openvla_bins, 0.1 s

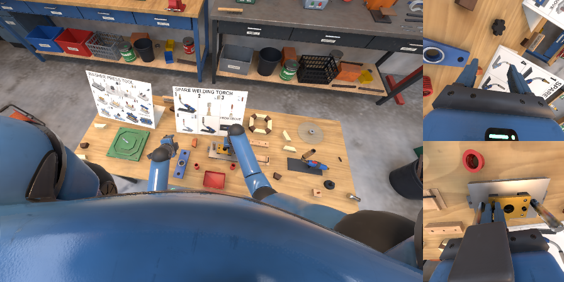R 113 54 929, 0 44 90, -100 -5 2, 9. L -213 9 869, -2 -24 97, -19 -95 -24, 65. Base. Camera 923, 0 -44 -90

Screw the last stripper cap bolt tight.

127 128 128 128 147 168 1 128 128 128 128 128 128 176 128 128 128
